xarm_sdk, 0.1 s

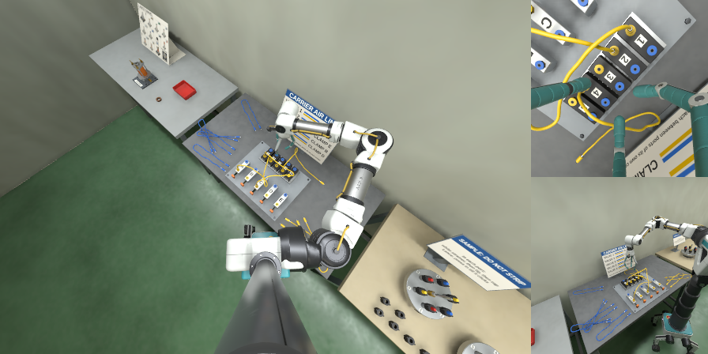R 574 -120 208, -4 3 -100, 83 -56 -5, 54, tips 0 -47 200, 23 13 199, -23 13 199. Base. Head -2 69. Camera 34 -9 1144, 36 -1 -93, -4 -100 0
arm.set_servo_cartesian([574.4, -119.7, 208.4, -177.3, -0.4, 55.8])
arm.set_gripper_position(263)
arm.move_thumb(0.0, -47.2, 199.9)
arm.move_index(22.8, 13.2, 199.2)
arm.move_middle(-23.3, 13.5, 199.2)
base.move(0.0, 0.0, 0.0)
head.move(-2.1, 68.8)

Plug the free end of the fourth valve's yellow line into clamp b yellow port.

arm.set_servo_cartesian([553.4, -157.8, 208.2, -177.4, 0.0, 67.3])
arm.set_gripper_position(264)
arm.move_thumb(0.0, -47.3, 199.9)
arm.move_index(22.8, 13.4, 199.2)
arm.move_middle(-23.2, 13.5, 199.3)
base.move(0.1, 0.1, 0.0)
